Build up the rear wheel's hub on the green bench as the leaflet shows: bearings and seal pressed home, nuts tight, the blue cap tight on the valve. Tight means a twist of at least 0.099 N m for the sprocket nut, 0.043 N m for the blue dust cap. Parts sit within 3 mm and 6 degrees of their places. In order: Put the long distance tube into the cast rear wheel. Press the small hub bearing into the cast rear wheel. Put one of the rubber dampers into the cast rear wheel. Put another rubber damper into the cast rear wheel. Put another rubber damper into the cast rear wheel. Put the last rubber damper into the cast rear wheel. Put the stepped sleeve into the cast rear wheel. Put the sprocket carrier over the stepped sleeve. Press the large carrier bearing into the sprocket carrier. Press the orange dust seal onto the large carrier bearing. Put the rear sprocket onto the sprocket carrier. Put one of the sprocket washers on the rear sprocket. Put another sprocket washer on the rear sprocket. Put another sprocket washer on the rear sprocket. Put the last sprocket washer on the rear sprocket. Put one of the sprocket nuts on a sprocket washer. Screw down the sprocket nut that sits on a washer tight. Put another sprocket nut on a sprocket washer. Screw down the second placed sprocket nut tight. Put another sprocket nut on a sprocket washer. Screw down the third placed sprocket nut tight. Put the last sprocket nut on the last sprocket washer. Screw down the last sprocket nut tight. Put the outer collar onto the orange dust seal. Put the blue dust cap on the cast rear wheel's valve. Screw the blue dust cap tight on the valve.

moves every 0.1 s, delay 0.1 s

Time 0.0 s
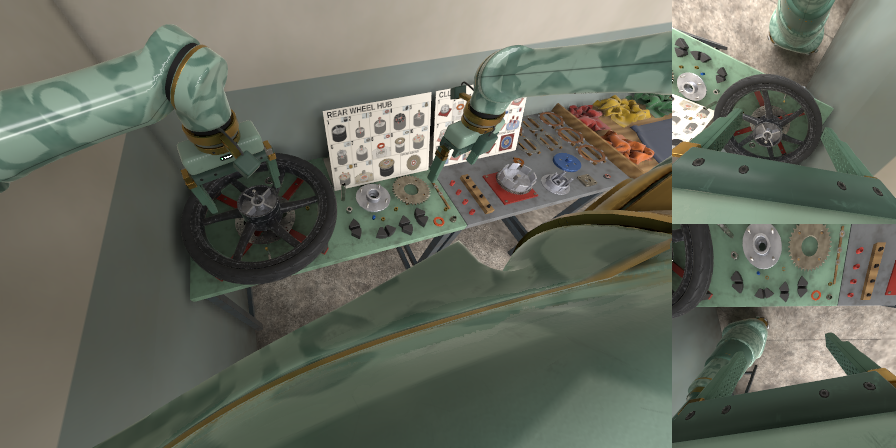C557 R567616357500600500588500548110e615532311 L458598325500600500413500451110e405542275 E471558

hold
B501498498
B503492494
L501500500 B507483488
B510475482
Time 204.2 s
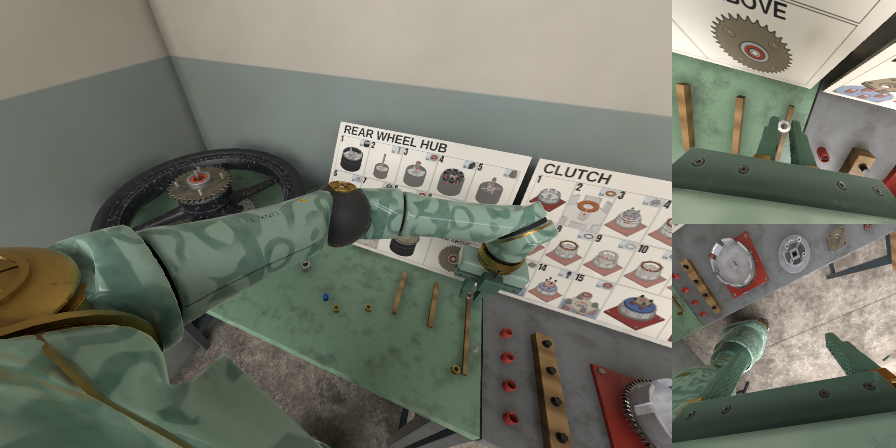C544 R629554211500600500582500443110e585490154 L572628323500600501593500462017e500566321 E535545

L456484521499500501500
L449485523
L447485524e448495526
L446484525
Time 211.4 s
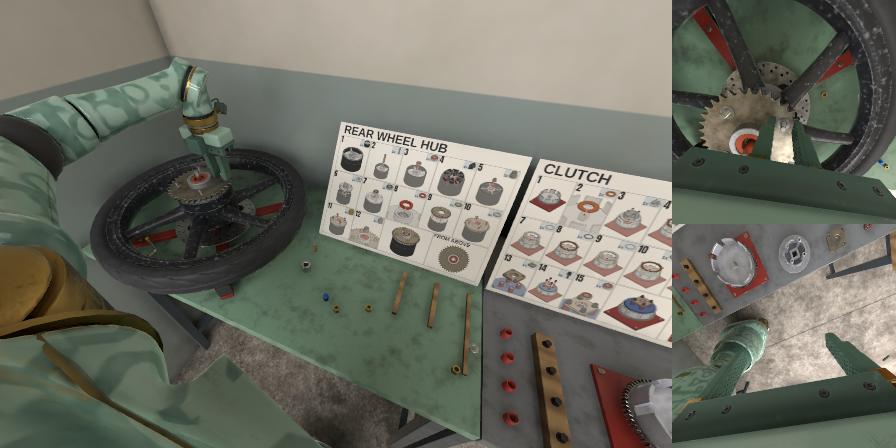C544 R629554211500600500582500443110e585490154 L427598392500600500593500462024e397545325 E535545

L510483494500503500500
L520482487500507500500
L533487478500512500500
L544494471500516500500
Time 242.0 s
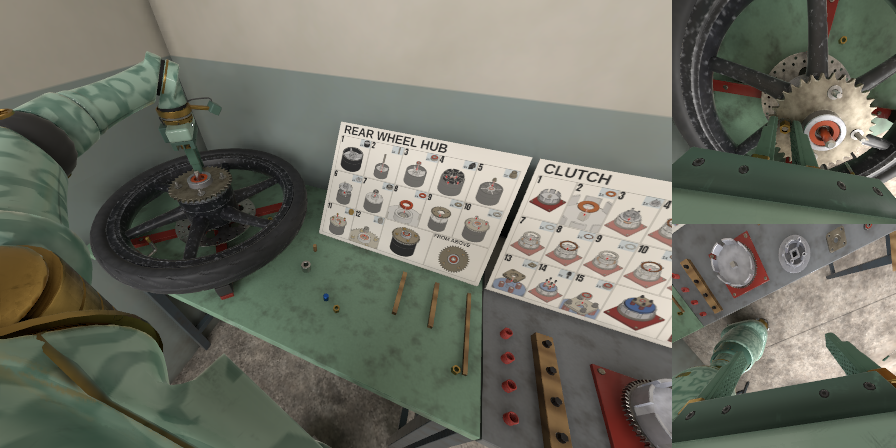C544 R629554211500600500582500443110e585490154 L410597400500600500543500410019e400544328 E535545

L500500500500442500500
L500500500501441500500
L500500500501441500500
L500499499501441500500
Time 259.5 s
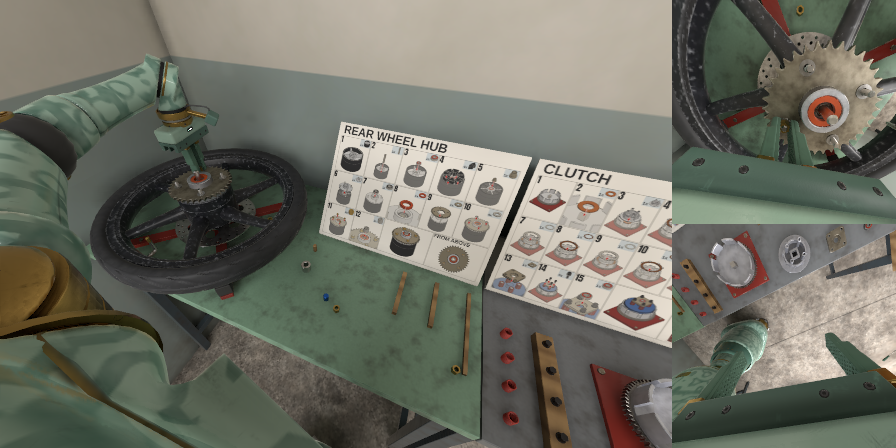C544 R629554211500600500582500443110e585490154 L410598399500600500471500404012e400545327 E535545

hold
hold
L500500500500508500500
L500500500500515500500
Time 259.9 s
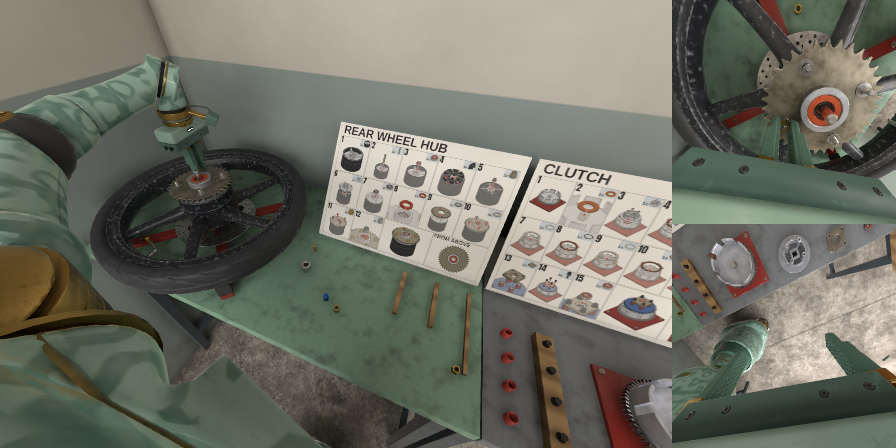C544 R629554211500600500582500443110e586490154 L410598399500600500469500405012e400545328 E535545

L500500500500511500500
hold
hold
hold
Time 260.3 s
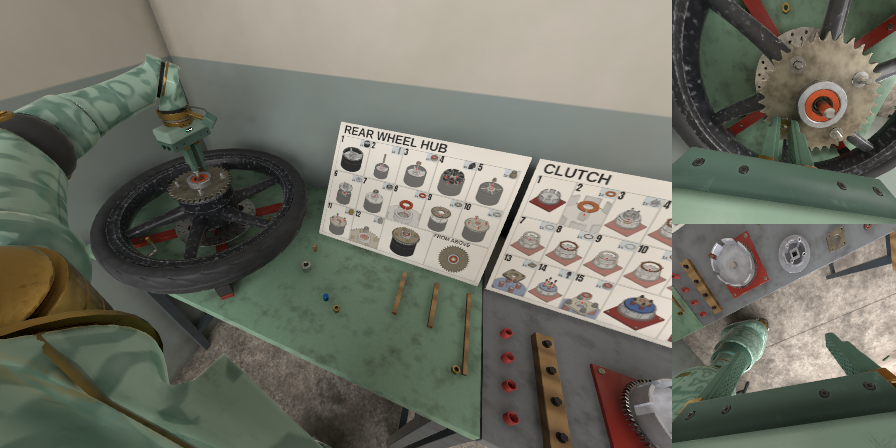C544 R629554211500600500582500443110e585490154 L410598400500600500457500410012e400545328 E535545

hold
L500500500500508500500
L500500500500515500500e500496501
L500500500500511500500
hold
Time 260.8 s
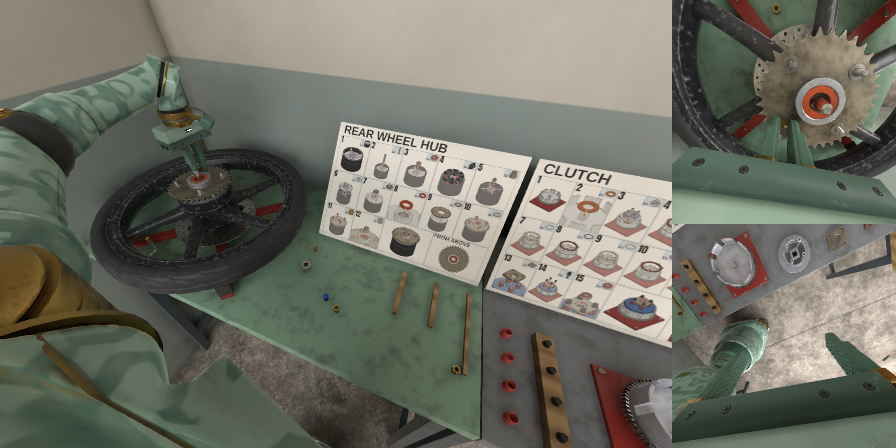C544 R629555211500600500582500443110e585490154 L410598400500600500447500415012e400544328 E535545

hold
hold
hold
L500500500500501500510
L500500500500501500508
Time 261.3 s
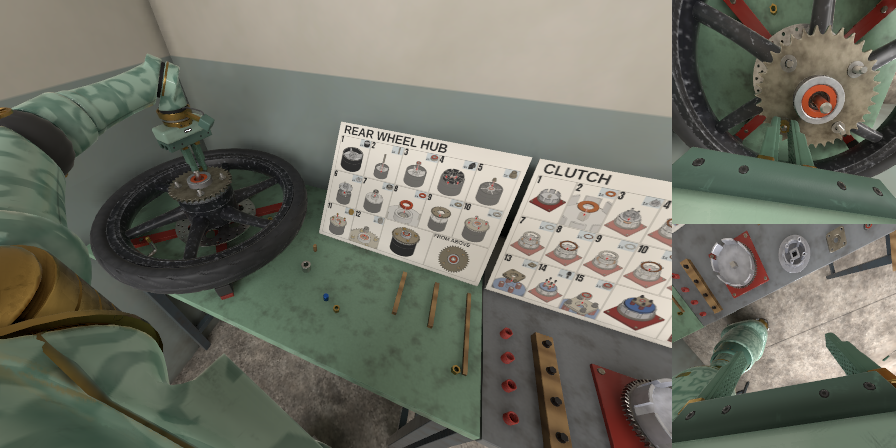C544 R629554211500600500582500443110e585490154 L410598400500600500446500416012e400544328 E535545

hold
hold
L500496499
L500490500500499500500
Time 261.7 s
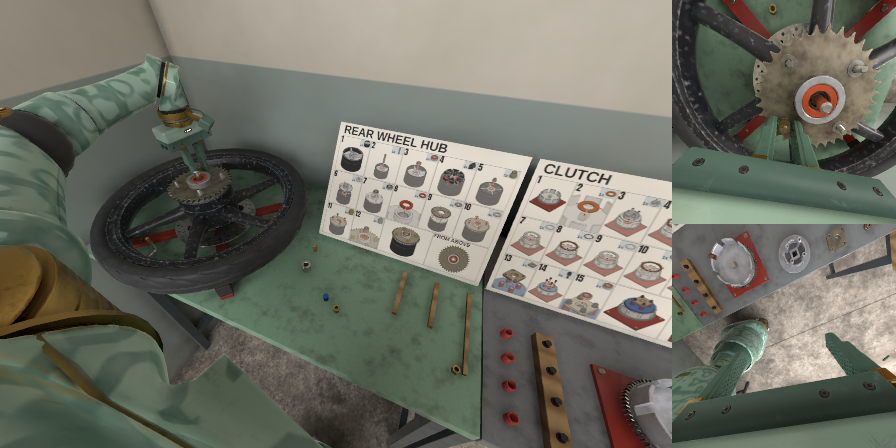C544 R629554211500600500582500443110e585490154 L410598400500600500445500417020e400544328 E535545

L504481496500494500506
L512472490500486500500
L522472481500476500500
L532481471500467500500
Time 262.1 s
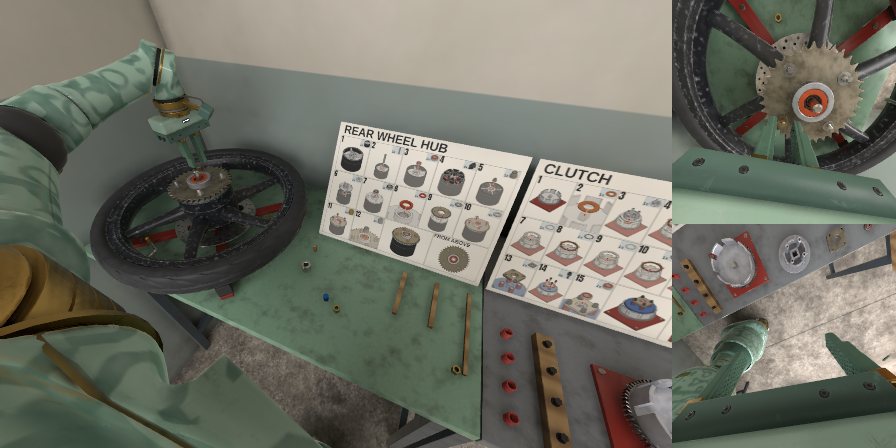C544 R629554211500600500582500443110e585490154 L412590397500600500454500411020e399542326 E535545

L540492464500462500500
L544502461500462499500
L546510460499463499500
L546514460499462499500
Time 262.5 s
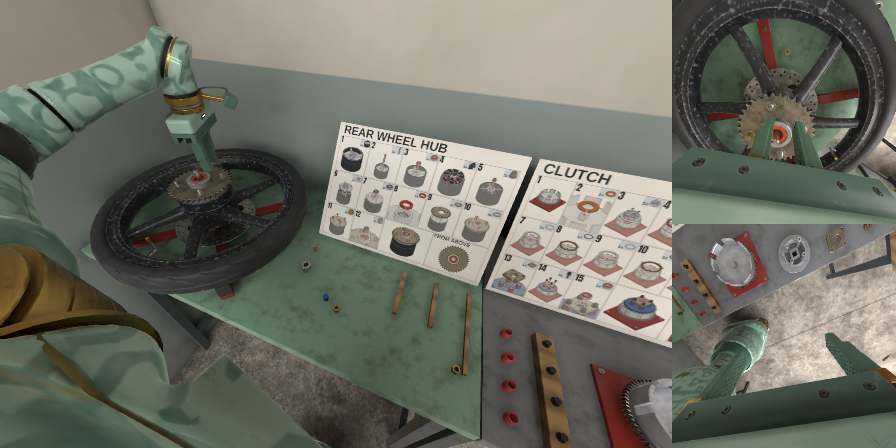C544 R629554211500600500582500443110e585490154 L428586383499600501506501400026e392542321 E535545

L546516460499463499500
L545517459499465499500
L544518460499466499500
L545520460500464499500
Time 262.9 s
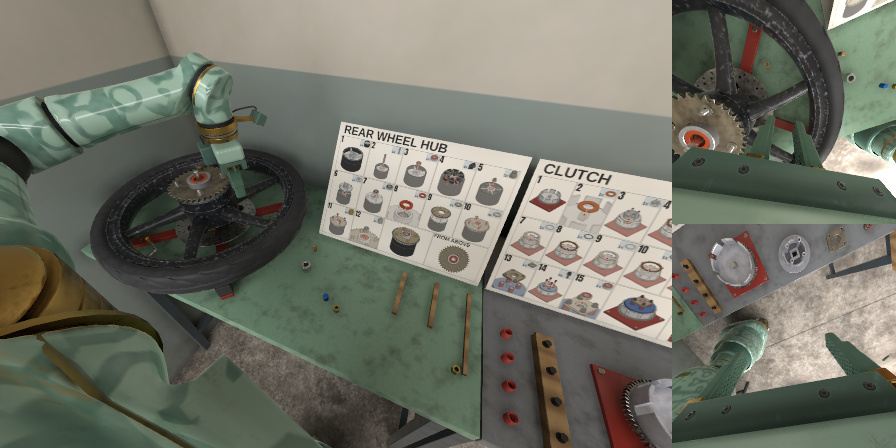C544 R629554211500600500582500443110e585490154 L448593366499600501557501418026e392543320 E535545

L545521460500463499500
L544522461499463499500e520504518
L543524461499463499500
L543525462499463499500
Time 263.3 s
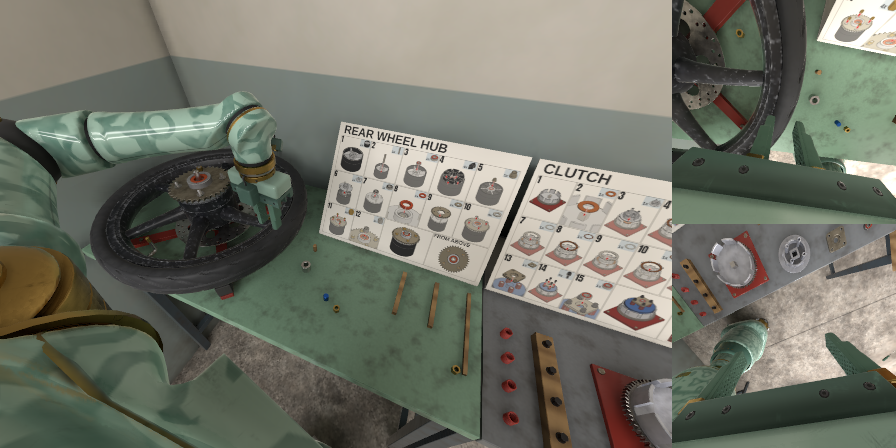C544 R629554211500600500582500443110e585490154 L467602349499600501592501460026e398546326 E535545

L542527462499463499500
L542530462500463499500
L539530464500466499500
L536528467500470500500
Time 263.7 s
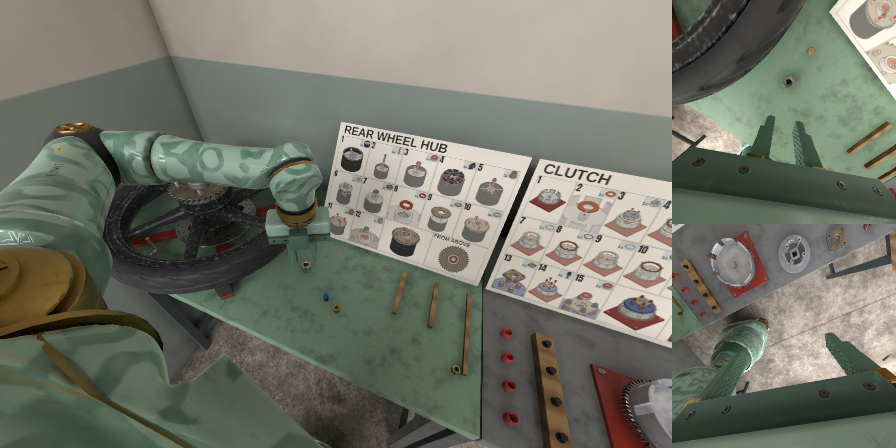C544 R629555211500600500582500443110e585490154 L485614333499600501599501516026e413553336 E535545

L530525472500474500500
L522521479500478499500
L514516486500484499500
L507511492499492499500
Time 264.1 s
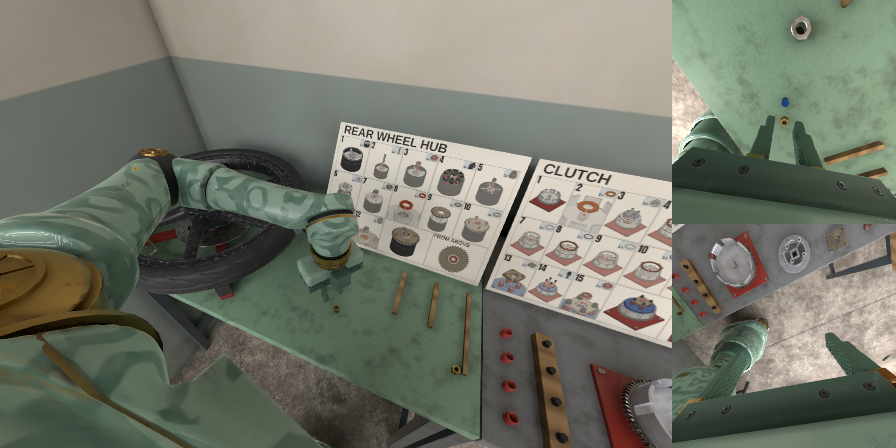C544 R629555211500600500582500443110e585490154 L498625321499600500584500554026e429565339 E535545

L503507496499497500500
L501503499500499500500
hold
hold
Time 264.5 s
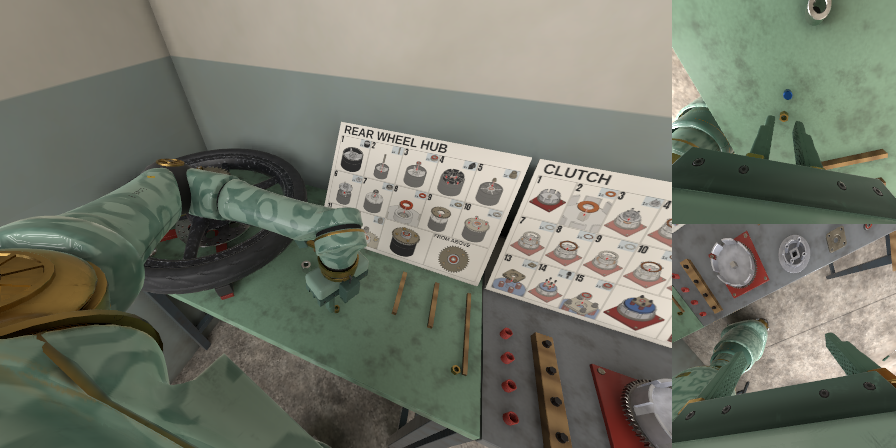C544 R629555211500600500582500443110e585490154 L501628319500600500579500561026e431568339 E535545

hold
hold
L499502500500498500500
L499506500500495500500
L500511500500493500500
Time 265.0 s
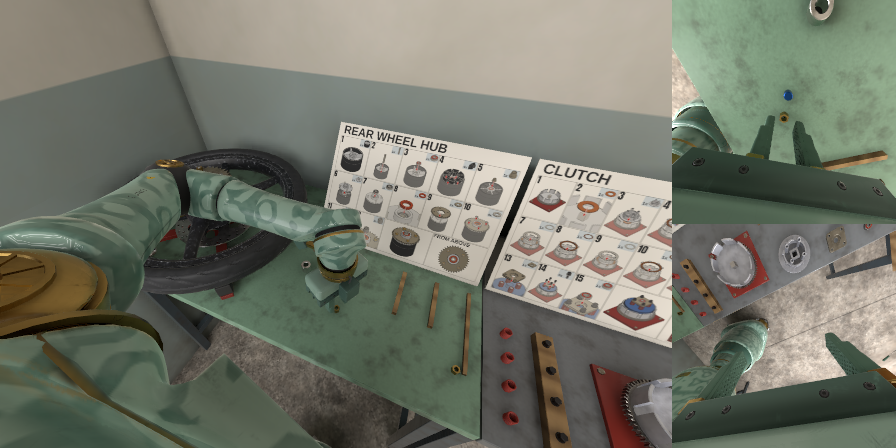C544 R629555211500600500582500443110e585490154 L500629319500600500578500563026e431568339 E535545

L500514499500494500500
L499512499500497500500
L499508500500499500494
L500504500
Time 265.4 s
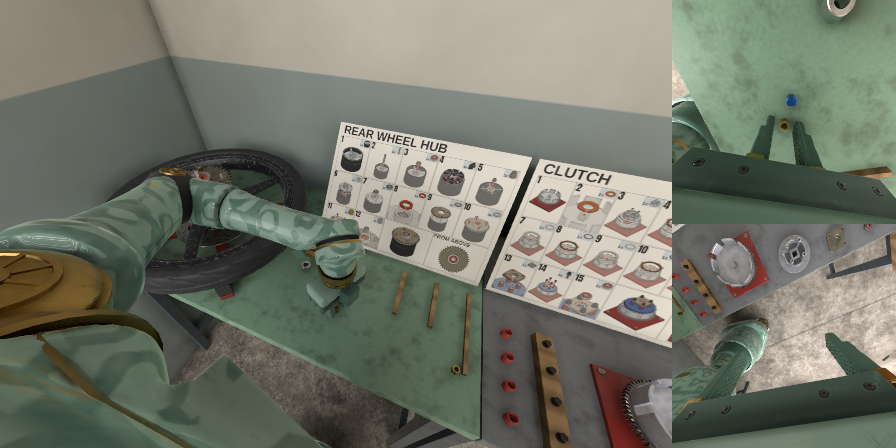C544 R629555211500600500582500443110e585490154 L500635319500600500573501568026e431571337 E535545

hold
hold
L500500499501500500487
hold
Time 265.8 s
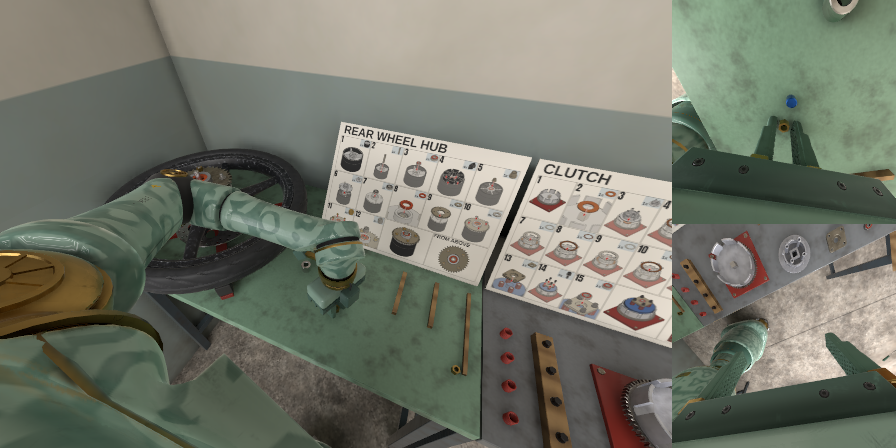C544 R629555211500600500582500443110e585490154 L500635319500600500573500568012e431572337 E535545

hold
hold
L500498500
L500493500
L498486502500499500500
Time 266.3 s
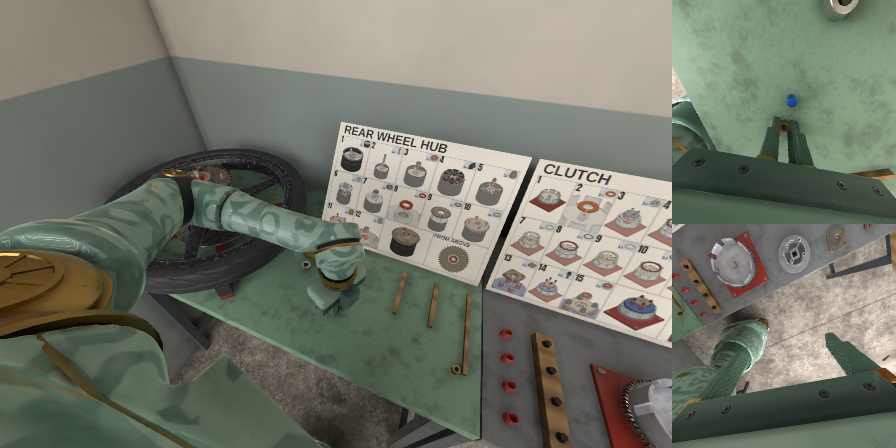C544 R629555211500600500582500443110e586490154 L501635318500600500573500568012e431572337 E535545

L490478507499494500500
L481472512499488500500
L470468520500481500500
L462467527500476500500
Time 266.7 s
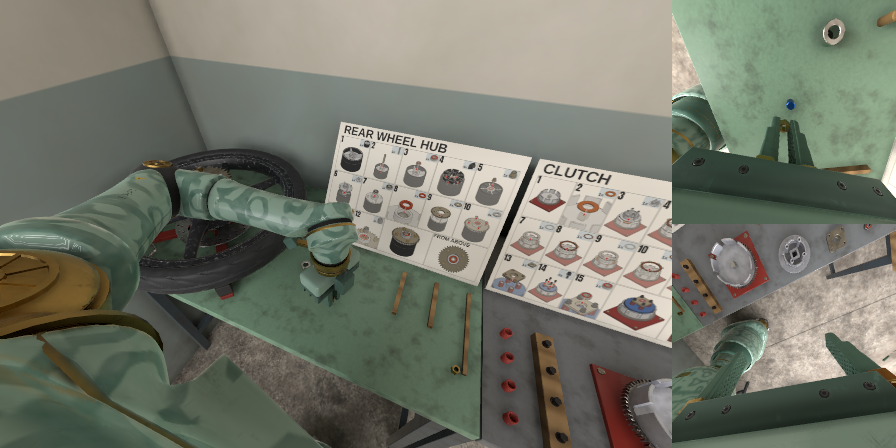C544 R629555211500600500582500443110e585490154 L496626322500600500566500575012e425567338 E535545

L458466529500474500500
L457466530500473501500
L456468531500472501500
L455471532500472501500
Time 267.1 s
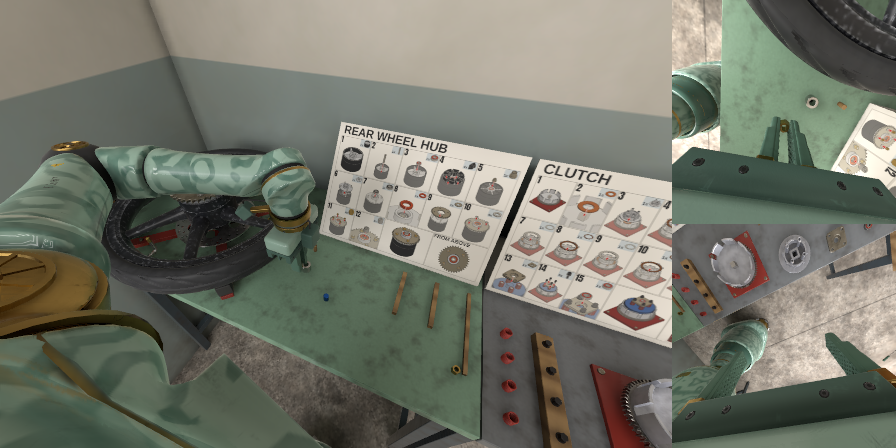C544 R629555211500600500582500443110e586490154 L479611334501600500533500594012e406555331 E535545

L453473532500472501500
L453475532500473500500
L452477534500473500500
L452480534500474501500
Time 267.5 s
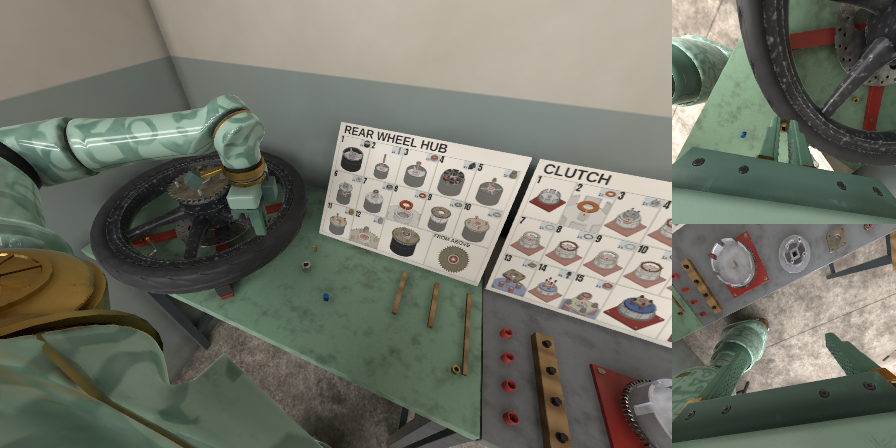C544 R629555211500600500582500443110e586490154 L458599348501600500491500600012e391545320 E535545

L451482534501476501500
L451483534501477501500
L453487533501476501500
L457492530500476501500e497502499
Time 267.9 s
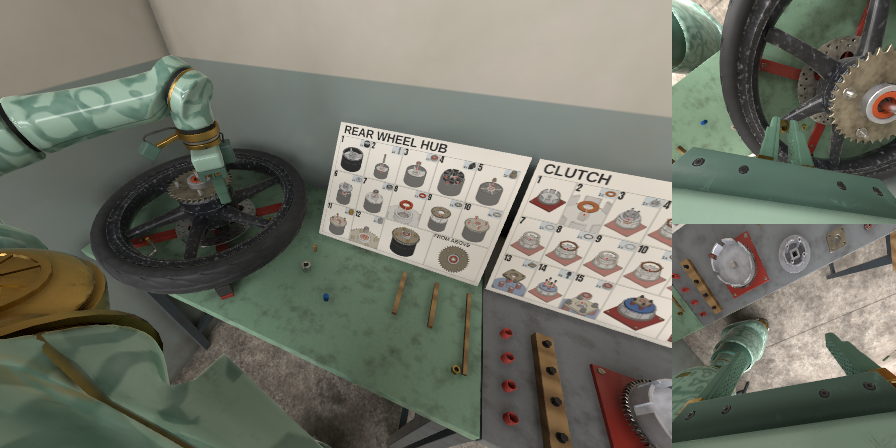C544 R629555211500600500582500443110e586490154 L437591363501600500455501589012e386540312 E535545

L465500524500479501500
L475507517501483501500
L485511510501489502500
L493509505500495501500
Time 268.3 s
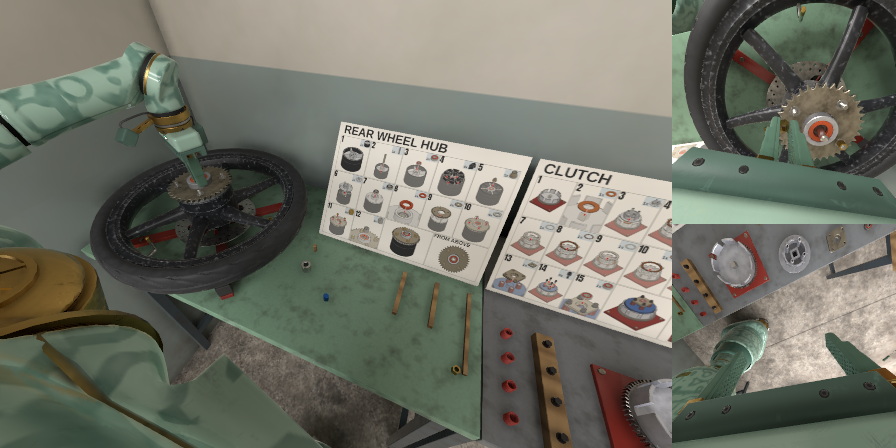C544 R629554211500600500582500443110e586490154 L422590374501600500429501570012e385541311 E535545

L498505502
L500502500
hold
hold
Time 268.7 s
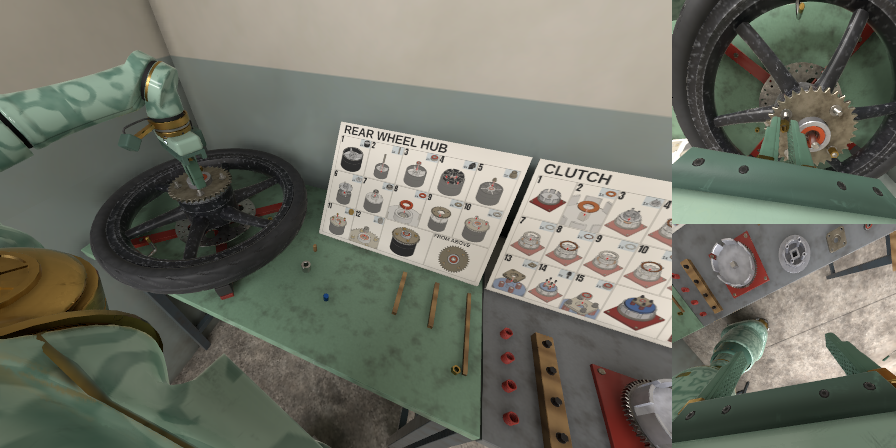C544 R629554211500600500582500443110e585490154 L420593375500600500426500567012e385541312 E535545

hold
L498501498
L496503497
L496504497
L498504498
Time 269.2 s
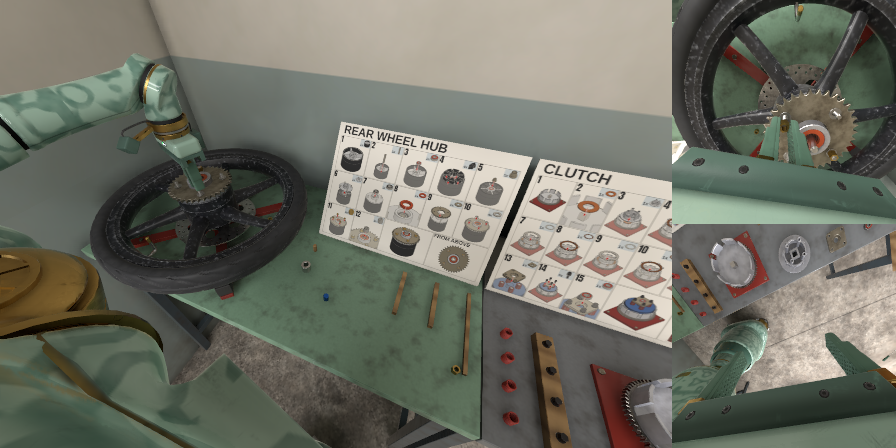C544 R629554211500600500582500443110e585490154 L419594374500600500426500567012e385541311 E535545

L499504500
L500504500
L500505499
L500504499
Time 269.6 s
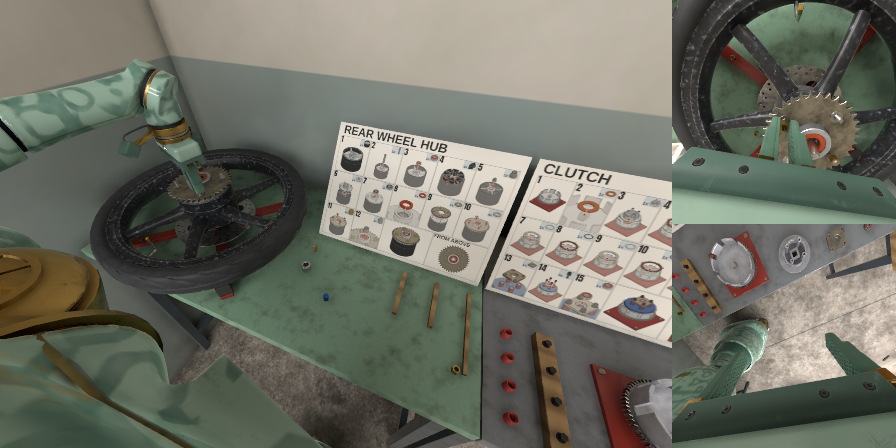C544 R629554211500600500582500443110e585490154 L419596374500600500426500567012e384541311 E535545

hold
L500500499
hold
L500500499500500500500
L500500499500504500500
L500500499500524500500
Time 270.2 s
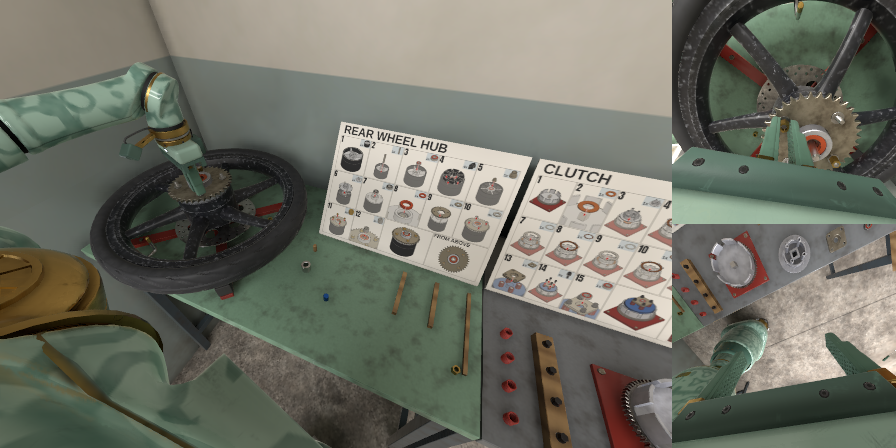C544 R629554211500600500582500443110e585490154 L419596374500600500426500567012e384541311 E535545

L500500500500546500500
L499500500500556500500
L499500500500557500500
L499500500500557500500
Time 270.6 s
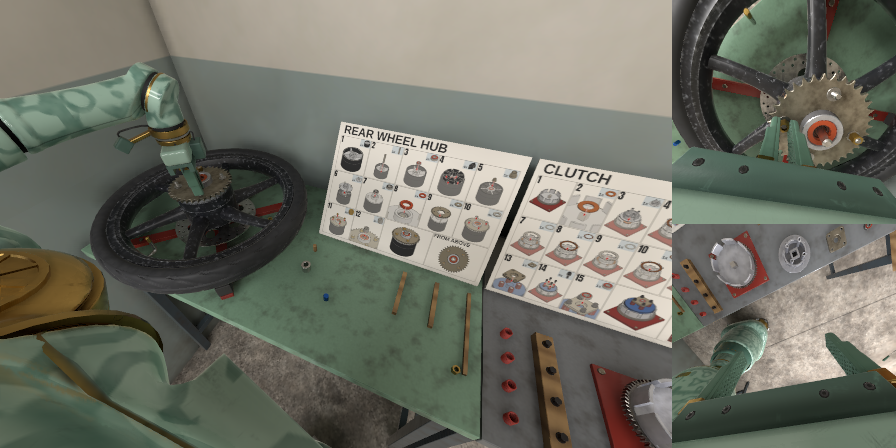C544 R629555211500600500582500443110e585490154 L419596374500600500475500597012e384540311 E535545

L499500500500557500500
L499500501500557500500
L499500501500557500500
L500500501500558500500e499503500
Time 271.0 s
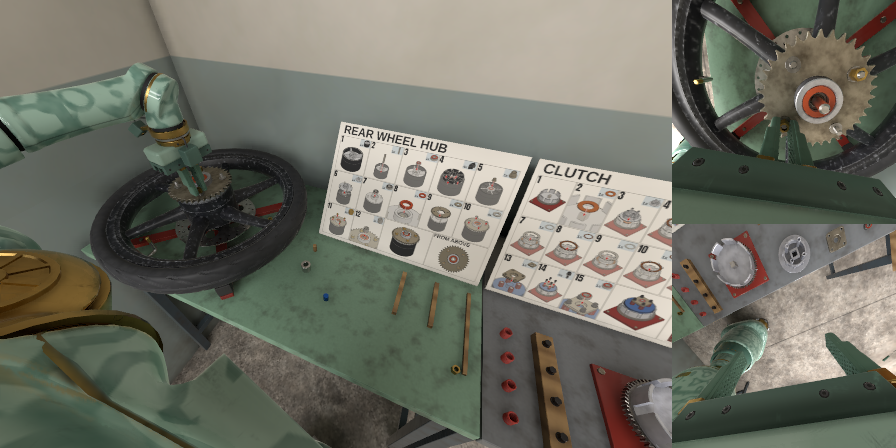C544 R629555211500600500582500443110e585490154 L419597374500600500559500581012e384539311 E535545

L500500501500558500500
L500500502500558500500
L500500501500557500500
L500500501500557500500
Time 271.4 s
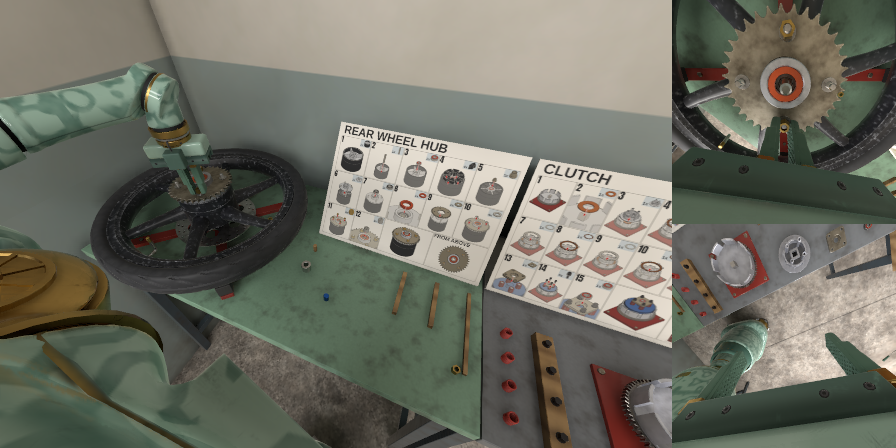C544 R629554211500600500582500443110e585490154 L419597374500600500600500505012e384540311 E535545

L500500501500557500500
L501500501500557500500
L501500501500557500500
L501500501500558500500
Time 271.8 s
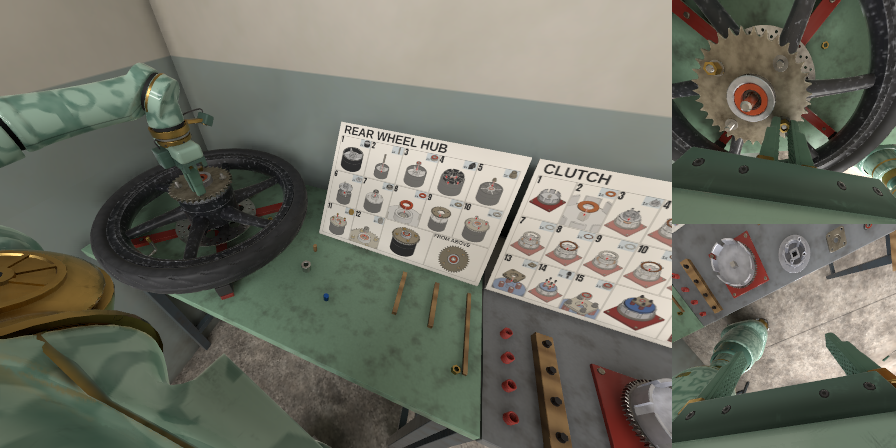C544 R629554211500600500582500443110e586490154 L419597374500600500569500427012e385539311 E535545

L501500501500558500500
L501500500500557500500e500502501
L501500500499558500500
L501500500499557500500
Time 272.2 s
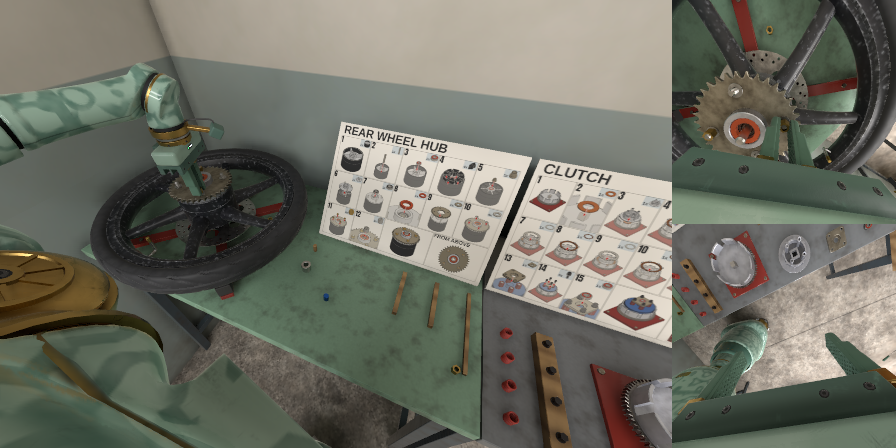C544 R629554211500600500582500443110e586490154 L419597375500600500487500401012e384539311 E535545

L501500499499553500500
L501500499500534500500
hold
hold
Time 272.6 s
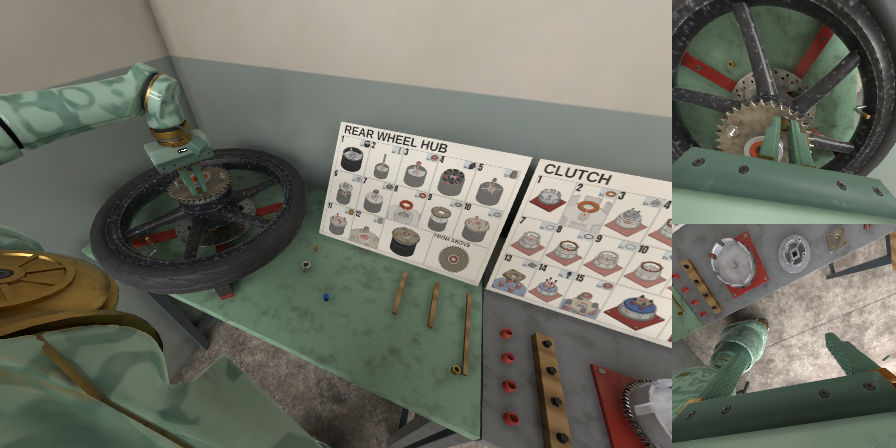C544 R629554211500600500582500443110e585490154 L419597374500600501425500434012e385538311 E535545

hold
L501500499499500500510
L501500499499500500507
hold
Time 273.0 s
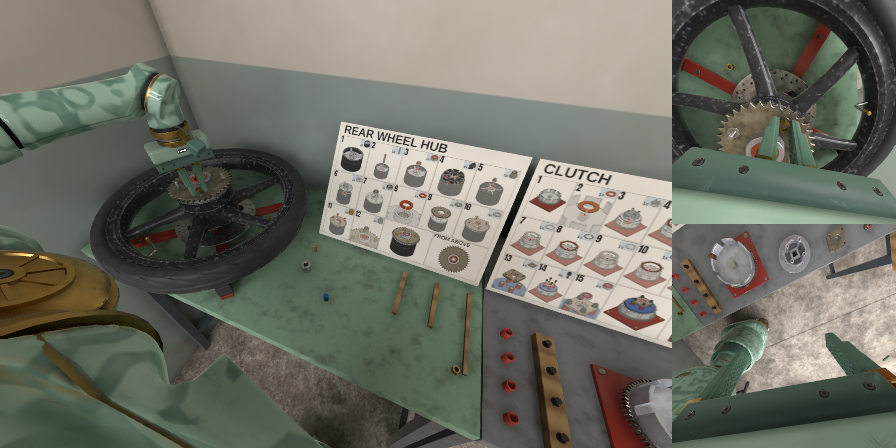C544 R629554211500600500582500443110e586490154 L419597374500600500423500436022e385538311 E535545

hold
L499499500500486500500
L499499500501462500500
L500500500501446500500
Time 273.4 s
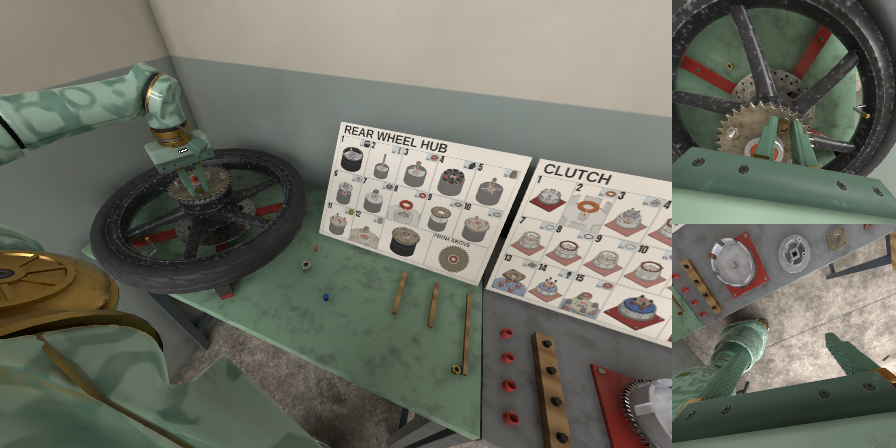C544 R629554211500600500582500443110e585490154 L419597374500600500429499429019e385538311 E535545

L500500500500442500500
L500500500500442500500
L500500500501442500500e498503498
L500499499501442500500
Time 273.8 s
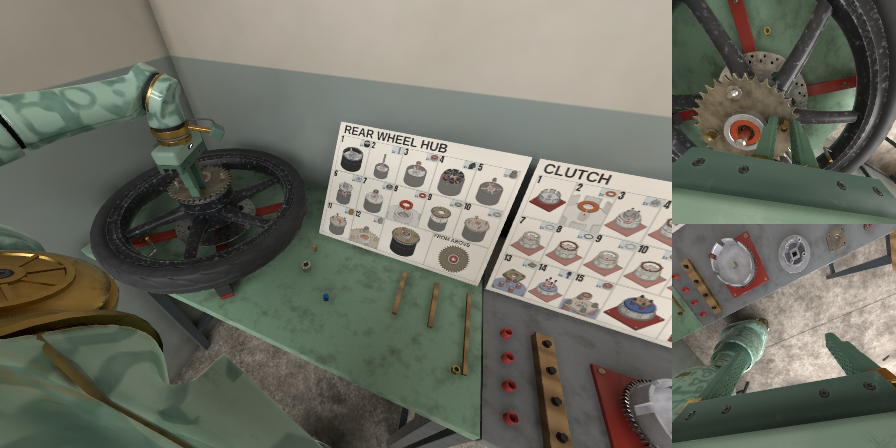C544 R629554211500600500582500443110e585490154 L419597374500600499507499400019e385538311 E535545

L500499499500442500500
L499500500500442500500
L500500500501441500500
L500500499501441500500
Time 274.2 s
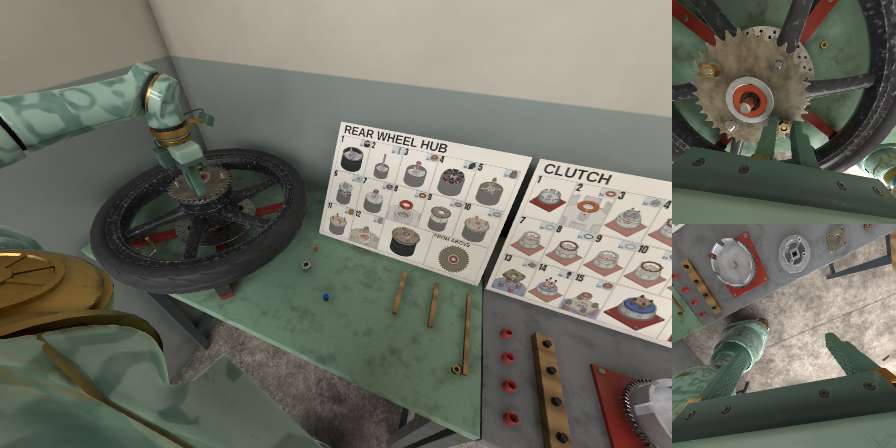C544 R629554211500600500582500443110e585490154 L419597375500600500582500443019e385539311 E535545

L500499499500441500500
L500499500500441500500
L500500500500441500500
L500500500500442500500
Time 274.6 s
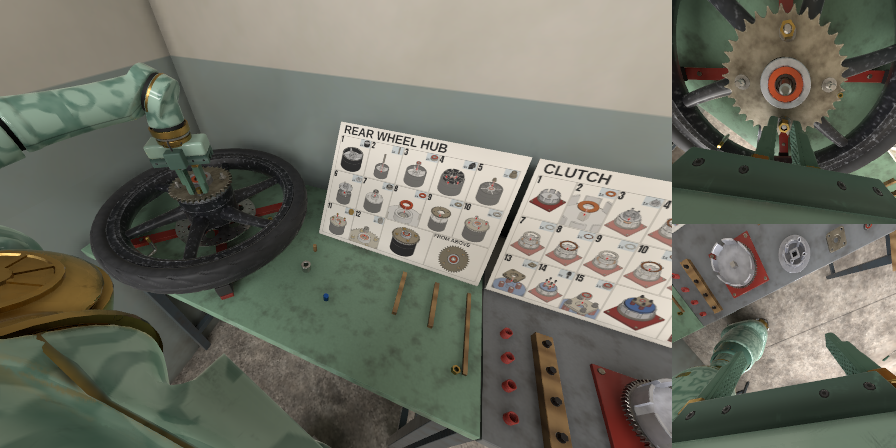C544 R629554211500600500582500443110e585490154 L419597374500600500596500529019e384539311 E535545

L499500500500442500500e499503500
L500500500500441500500
L500499499500441500500
L500500499500442501500
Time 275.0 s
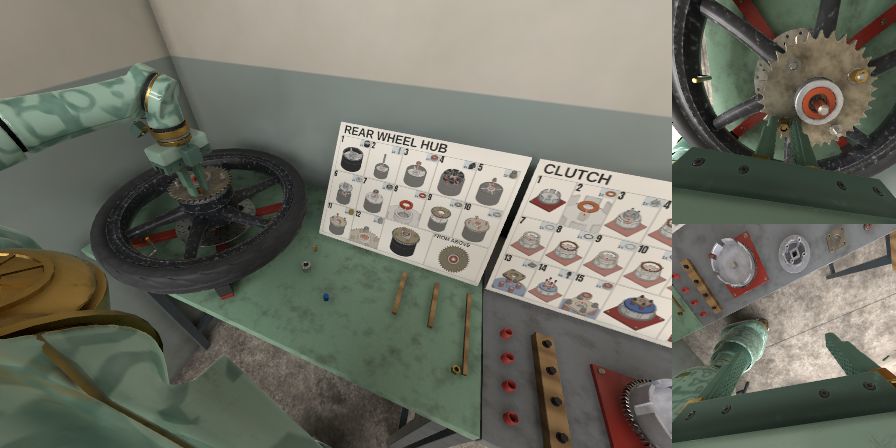C544 R629554211500600500582500443110e585490154 L419597375500600500538500593019e384540311 E535545

L500500500500442501500
L500500500500442500500
L499499500501441500500
L499499499501446500500
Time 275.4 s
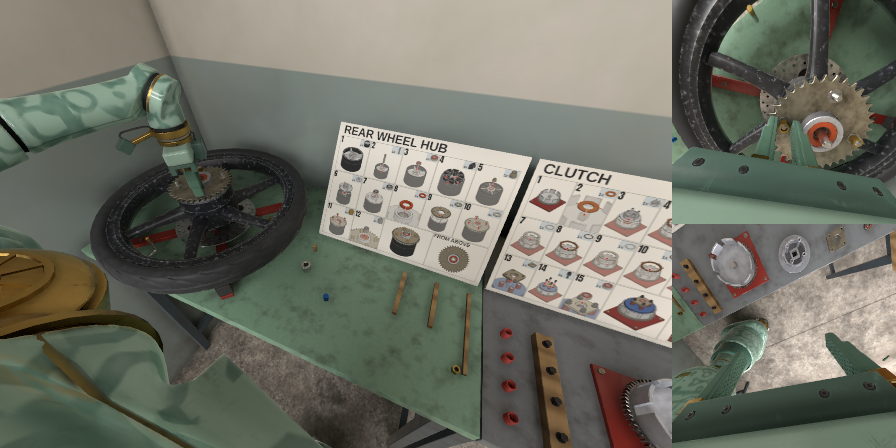C544 R629555211500600500582500443110e585490154 L419597374500600500451500587019e385540311 E535545

L500499499500453500500
L500500500500468500488e499504501
L500500500500485500500
hold
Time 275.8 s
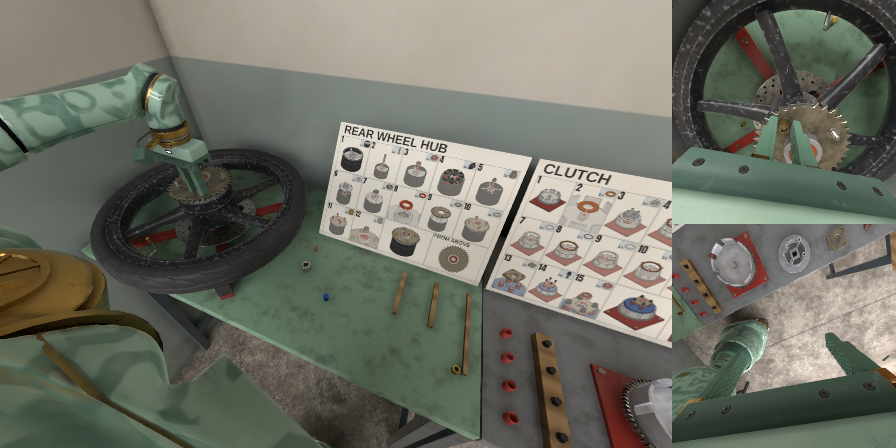C544 R629555211500600500582500443110e585490154 L419597374500600500407500536013e384541311 E535545

hold
hold
hold
L500500500500524500500
L500500500500549500500
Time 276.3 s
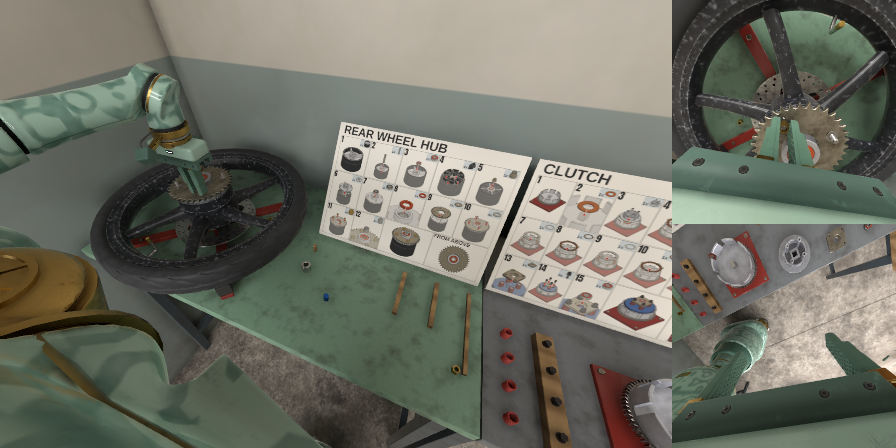C544 R629555211500600500582500443110e586490154 L419597374500600500406500533012e384541311 E535545

L500500500500557500500
L500500500500557500500
L500500500500557500500
L500500500499556500500
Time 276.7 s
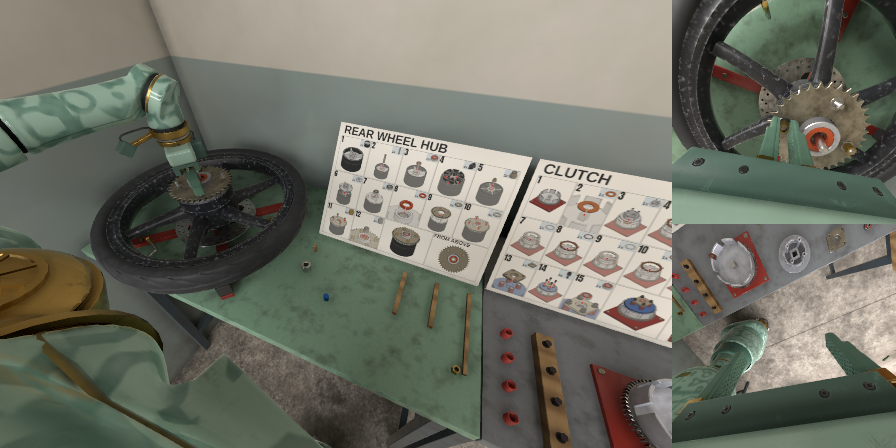C544 R629555211500600500582500443110e586490154 L419597374500600500459500591012e384540311 E535545

L500500500499557500500
L500500499500557500500
L500500499500557500500e499502500
L500500499499557500500
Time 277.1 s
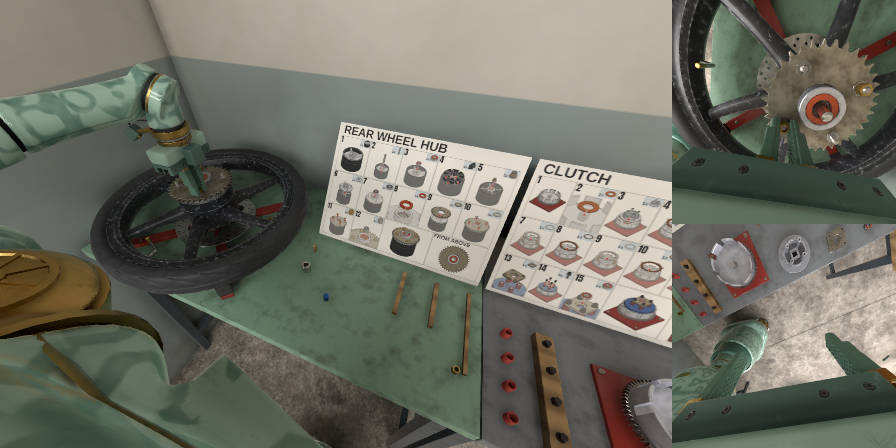C544 R629555211500600500582500443110e586490154 L419597375500600500542500591012e384539311 E535545

L500500499499557500500
L500500499500558500500
L500500499500557500500
L500500499499557500500
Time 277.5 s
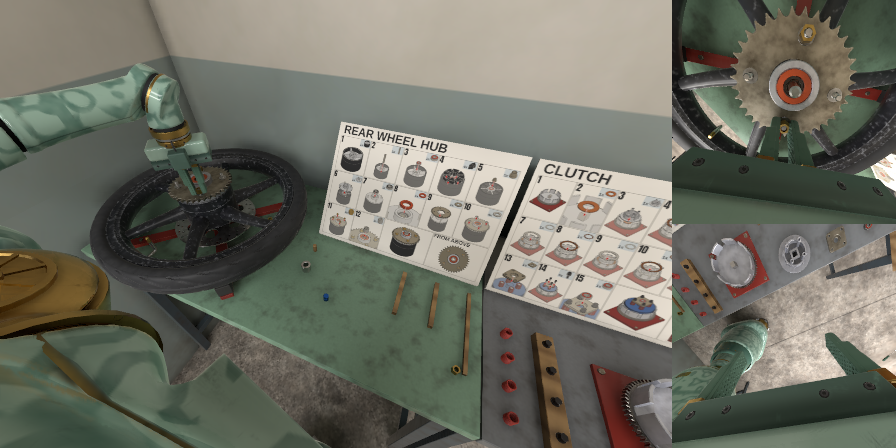C544 R629554211500600500582500443110e585490154 L419597374500600500597500525012e384540310 E535545

L500500499499557500500
L500500499500557500500
L500500499500557500500
L499500499499557500500e500502501
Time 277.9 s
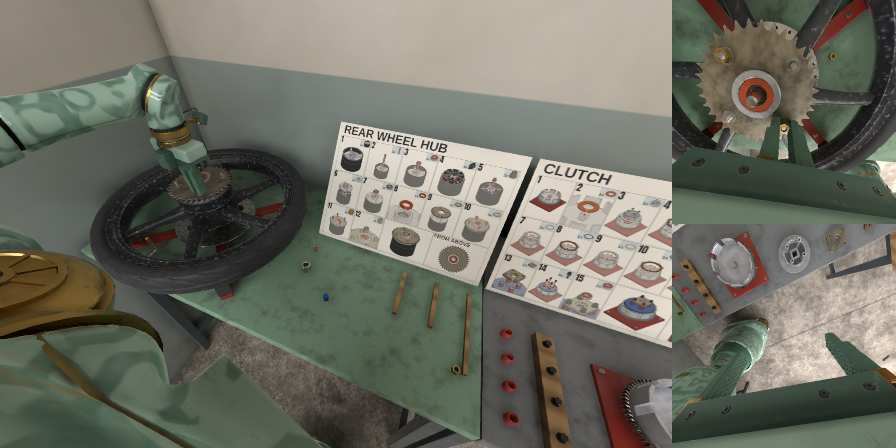C544 R629554211500600500582500443110e585490154 L419597374500600500581500442012e384539311 E535545

L499500499499557500500
L499500500500557500500
L499500500500557500500
L499500500500557500500
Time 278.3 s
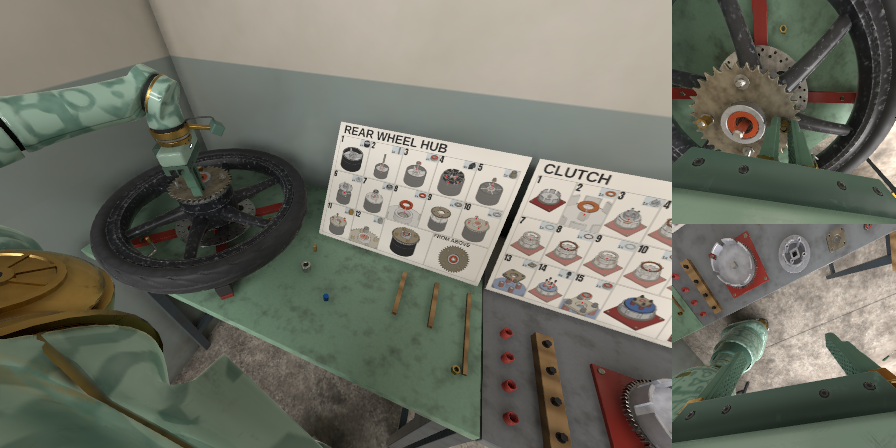C544 R629555211500600500582500443110e585490154 L419597374500600500508500400012e384539311 E535545

L499500500499557500500
L499500500499553500500
L500500500500533500500
L500499500500511500500
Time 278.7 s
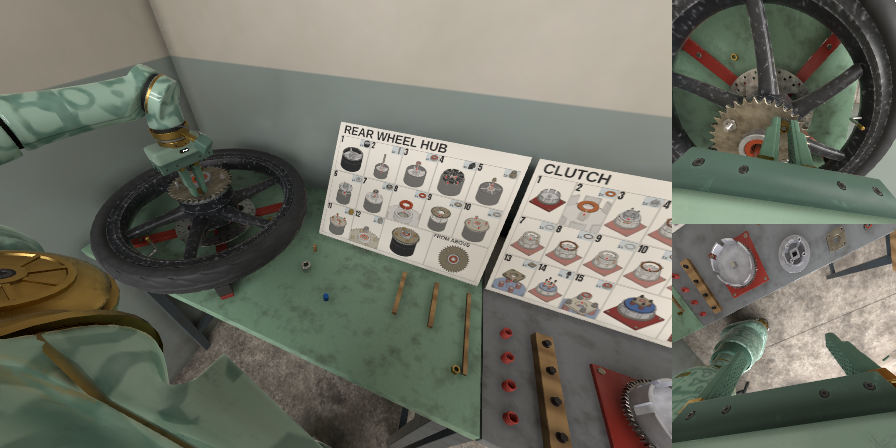C544 R629555211500600500582500443110e585490154 L419597374500600500430500428012e384538311 E535545

hold
hold
L499499500500500500510
L500499500500500500507
